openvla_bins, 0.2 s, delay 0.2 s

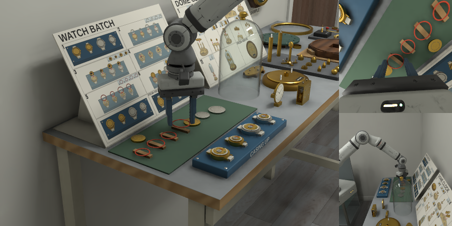R 30 16 1244, 2 91 41, -99 8 -14, 47. Camera 565, -1 -91 -41

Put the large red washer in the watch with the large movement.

157 124 118 128 128 128 96
